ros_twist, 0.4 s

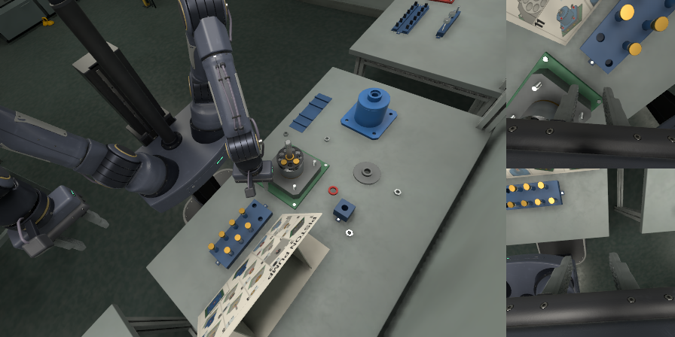R 302 -320 1202, 0 0 -100, 0 -100 0, 50. L 408 47 948, 0 1 -100, -79 -61 0, 33. Base. Camera 733 -143 1649, -46 28 -84, 74 65 -19

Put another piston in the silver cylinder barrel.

right_twist: {linear: {x: -0.001, y: -0.001, z: 0.000}, angular: {x: 0.00, y: 0.00, z: 0.00}}
right_gripper: {position: 0.050}
left_twist: {linear: {x: -0.038, y: -0.159, z: -0.059}, angular: {x: 0.00, y: 0.00, z: -0.23}}
left_gripper: {position: 0.033}
cmd_vel: {linear: {x: 0.000, y: 0.000}, angular: {z: 0.000}}
